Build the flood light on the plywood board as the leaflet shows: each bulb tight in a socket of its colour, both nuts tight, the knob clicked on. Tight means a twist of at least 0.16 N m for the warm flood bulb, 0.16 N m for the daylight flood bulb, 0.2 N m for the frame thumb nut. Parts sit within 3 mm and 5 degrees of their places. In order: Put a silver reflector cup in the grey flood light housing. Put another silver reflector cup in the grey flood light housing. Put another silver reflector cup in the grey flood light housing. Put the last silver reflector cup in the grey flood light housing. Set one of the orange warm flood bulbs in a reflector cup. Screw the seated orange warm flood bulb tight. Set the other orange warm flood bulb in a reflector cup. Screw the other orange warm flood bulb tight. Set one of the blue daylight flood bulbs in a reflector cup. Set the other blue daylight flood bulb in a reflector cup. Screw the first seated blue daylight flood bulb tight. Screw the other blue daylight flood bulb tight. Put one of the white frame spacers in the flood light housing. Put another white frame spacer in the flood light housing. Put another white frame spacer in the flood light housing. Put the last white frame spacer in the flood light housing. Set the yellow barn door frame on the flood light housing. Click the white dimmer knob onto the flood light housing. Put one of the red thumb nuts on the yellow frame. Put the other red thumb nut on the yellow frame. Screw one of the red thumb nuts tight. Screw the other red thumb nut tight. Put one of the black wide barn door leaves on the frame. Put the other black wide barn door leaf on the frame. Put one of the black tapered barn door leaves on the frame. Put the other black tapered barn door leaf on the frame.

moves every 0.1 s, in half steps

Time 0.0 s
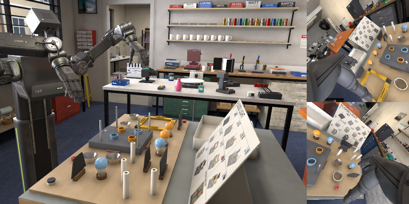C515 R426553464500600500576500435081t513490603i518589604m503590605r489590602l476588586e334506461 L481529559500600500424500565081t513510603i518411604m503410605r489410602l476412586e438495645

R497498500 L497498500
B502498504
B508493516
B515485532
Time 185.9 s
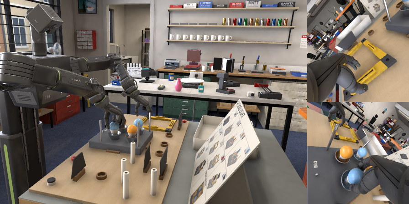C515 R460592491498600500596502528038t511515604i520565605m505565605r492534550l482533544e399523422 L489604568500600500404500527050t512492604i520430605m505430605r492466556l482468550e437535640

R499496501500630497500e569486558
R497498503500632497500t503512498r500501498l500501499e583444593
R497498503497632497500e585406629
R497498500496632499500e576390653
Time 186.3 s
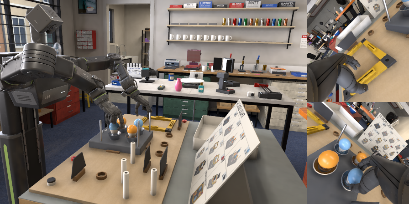C515 R460592491499600502589502455038t511515604i520565605m505564605r492535548l482534543e410517435 L489604568500600500404500527050t512492604i520430605m505430605r492466556l482468550e437535640

R497498500494632500500e561394666
R499496499496632499500e546414668
R499496499496632499500e534440654
R499496499496620499500e523462631
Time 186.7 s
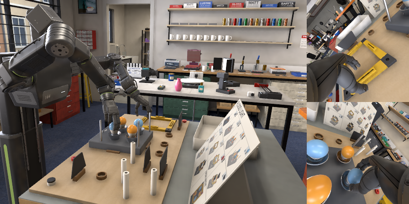C515 R460592491499600501544501410038t512514604i520564605m505564605r492535548l482534543e418502461 L489604568500600500404500527050t512492604i520430605m505430605r492466556l482468550e437535640

R497496500497582500500
R497496500499542499500
hold
hold
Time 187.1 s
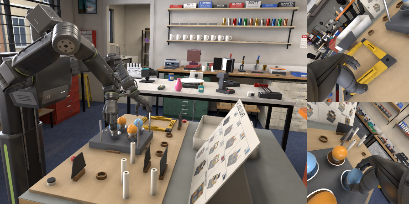C515 R460592491500600500509500400038t512514604i520564605m505564605r492535548l482534543e420500471 L489604568500600500404500527050t512492604i520430605m505430605r492466556l482468550e437535640

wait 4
R499494499
hold
hold
Rt502512498i499493499m500494498r500501499l500501500
R499496499500492500500t501505500i500497500m500497500
R499496499500456500500t500499500i500501500m500501500r500499500l500499500e487482493
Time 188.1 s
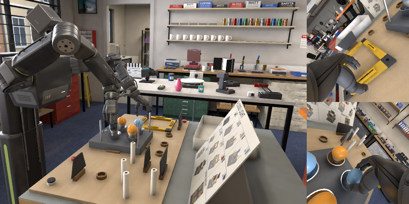C515 R460592491500600500510500401038t512514604i520564605m505564605r492536547l482535543e420500471 L489604568500600500404500527050t512492604i520430605m505430605r492466556l482468550e436535640

R497496497500416500500t500499500i500501500r500499501l500499500
R496496499500386500500t500499500i500502500m500502500e472494422
R494498500500374500500t500499500i500503500m500502500e468512391
R494500500501370501500t500498500m500502500e464540363
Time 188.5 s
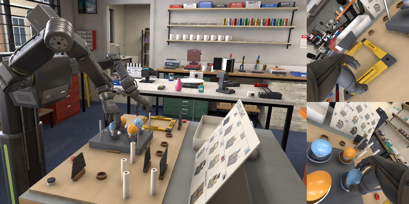C515 R460591491500600500553500415043t512511604i520566605m504566606r492535548l482534543e416498461 L489604569500600500404500527050t512492604i520430605m505430605r492466556l482468550e437535640

R497500500503370500500t500499500m500502500e453566345
R497500500501370499500r500500502l500500501e442592334
R496498499503370497500m501501500r500500503l501499504e430594350
R496498496503370497500r500499503e425578378
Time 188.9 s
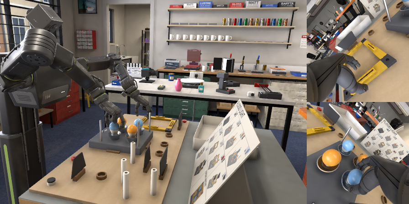C515 R460592491499600500598501483046t512510604i520568605m505568606r492535550l482533544e408509436 L489604568500600500404500527050t512492604i520430605m505430605r492466556l482468550e437535640

R496498496501372499500r500500502e432562409
R497500497501378499500r500500502e448548438
R500500497503386497500r500500502l500500501e468530464
R501498499504392498500l500500501e481546471
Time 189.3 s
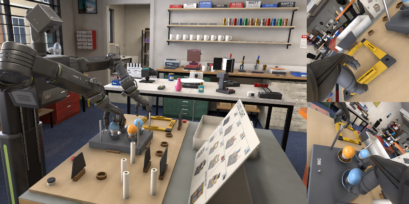C515 R459592491498600498586502551046t512510604i520568605m505569606r492534552l482533547e398517424 L489604568500600500404500527050t512492604i520430605m505430605r492466556l482468550e437535640

R503496500506394497500r500500502l500500501e495580473
R500496500504390498500l500500501
R499498499506382500500r500500502l500500502
R497500500504376501500
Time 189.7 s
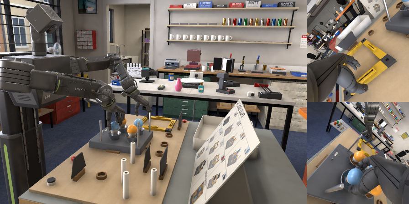C515 R460592490500600498540502592046t512510604i520568605m505569606r492534554l482533549e399530421 L489604568500600500404500527050t512492604i520430605m505430605r492466556l482468550e437534640

R497498503504372501500e564548543
R497498503504378501500
R497496503503414500500
R497498503503454500500
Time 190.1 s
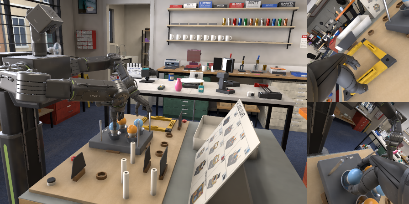C515 R460592491500600500474500596046t512510604i520568605m505569606r492534555l482533550e408537428 L489604568500600500404500527050t512492604i520430605m505430605r492466556l482468550e436535640

hold
hold
hold
hold
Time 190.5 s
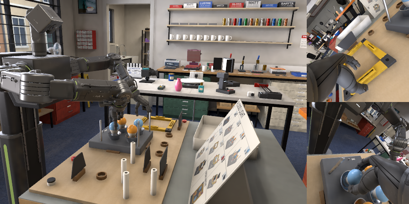C515 R460591491500600501467499594046t512510604i520568605m505568606r492534555l482533550e409537429 L489604568500600500404500527050t512492604i520430605m505430605r492466556l482468550e436535640

hold
hold
R497502500
hold
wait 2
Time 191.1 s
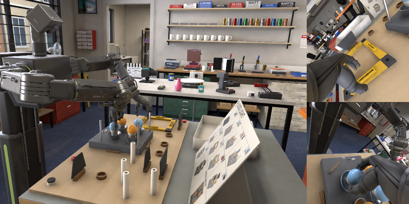C515 R460592491500600500467500594046t512510604i520568605m505568606r492534555l482533550e409537429 L489604568500600500404500527050t512492604i520430605m505430605r492466556l482468550e436535640

Rt500501500m500499500
Rt500505500i500495500m500494500
R497498500500502500500
R497498500500504500500t500505500i500495500m500494500
R497498500500512500500t500499500i500495500m500499500e499490499
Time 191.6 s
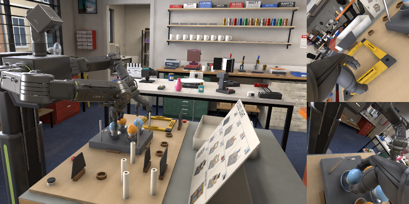C515 R460592491500600500468500595040t512512605i520565605m505564606r492534555l482533550e409537429 L489604568500600500404500527050t512492604i520430605m505430605r492466556l482468550e436535640

R499498499499544499500t501505500i500498500m500497499
R497500497499584499500t501511498i499496499m500495498r500500498l500500498
R497498497500612500500t502516498i499495499m500493498l501500498e440464455
R497498497501624499500i499494499r500500497
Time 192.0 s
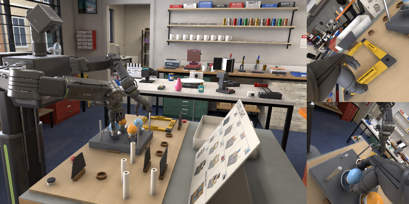C515 R460592491500600499514501599038t512514604i520564605m506564605r492534554l482533548e404534424 L489604568500600500404500527050t512492604i520430605m505430605r492466556l482468550e436535640

R496498499501622499500t502513498l501501498
R496498499501614499500i499493499m499492498r500500498
R494498500503608500500t501512498r500500498l500500498e481460496
R494498500503610500500
